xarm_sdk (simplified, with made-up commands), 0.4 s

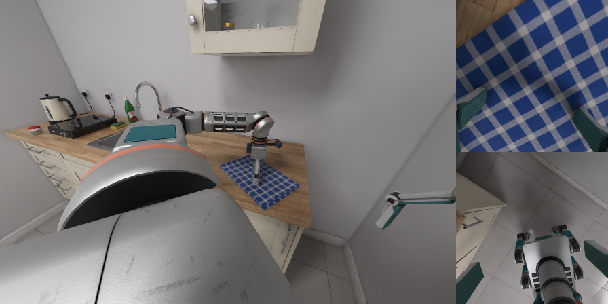R 416 43 1132, 0 0 -100, 0 -100 0, 144. L 447 555 918, 1 1 -100, -56 -83 -1, 130. Camera 87 82 1392, 35 78 -51, 91 -41 0
right.set_servo_cartesian([416.2, 43.4, 1132.2, -180.0, 0.1, 0.0])
right.set_gripper_position(849)
left.set_servo_cartesian([446.9, 554.8, 917.9, -179.6, -0.1, -33.9])
left.set_gripper_position(768)

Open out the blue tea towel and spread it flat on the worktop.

right.set_servo_cartesian([416.5, 43.8, 1132.0, -180.0, 0.1, 0.0])
right.set_gripper_position(850)
left.set_servo_cartesian([447.2, 541.9, 914.9, -180.1, -0.1, -13.3])
left.set_gripper_position(764)
